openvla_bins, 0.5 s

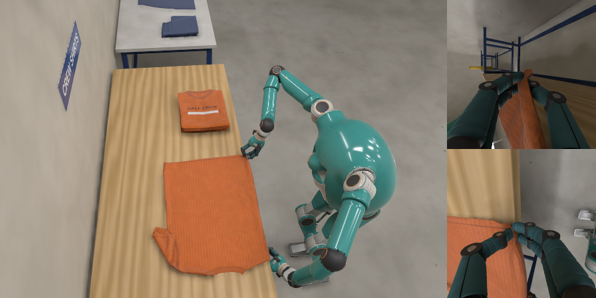R 133 39 2151, -38 67 64, 91 16 38, 0, tips 0 -19 142, 12 -7 142, -12 -2 145. L 181 492 1903, -58 -34 74, -80 40 -44, 0, tips 0 6 146, 12 -4 147, -12 -6 148. Base. Camera 2375, 3 -70 -72

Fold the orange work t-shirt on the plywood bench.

129 126 125 128 128 128 1 128 129 128 128 127 128 128 128 128 128 128 128 128 128 128 0 128 128 128 128 128 128 128 128 128 128 128 128
